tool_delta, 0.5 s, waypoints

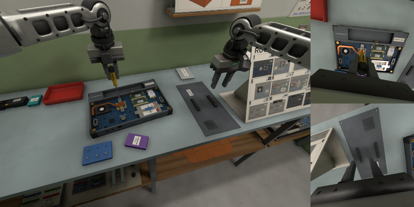R 262 329 420, 0 100 0, -98 0 -20, 40. L -167 295 432, -1 100 1, 97 1 23, 21. Base. Camera 1306, 0 72 69, 100 0 0

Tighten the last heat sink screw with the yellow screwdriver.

R500500500 L499499499502499379479 B500500500
